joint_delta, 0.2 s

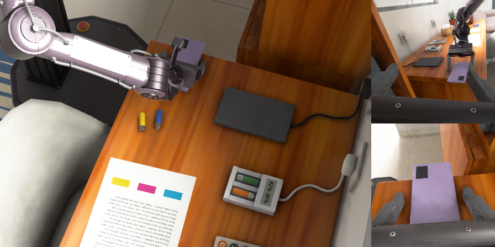R joints 39 50 -76 72 -44 31 -169, 432 -172 16, 0 79 -62, 100 1 0, 94. L joints 22 71 -80 110 19 32 -154, 392 107 190, 43 -90 -7, -86 -39 -33, 110. Torso joints 789. Camera 724 -1030 1333, -15 46 -88, 95 32 0

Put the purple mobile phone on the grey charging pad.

R499499501498500502501460
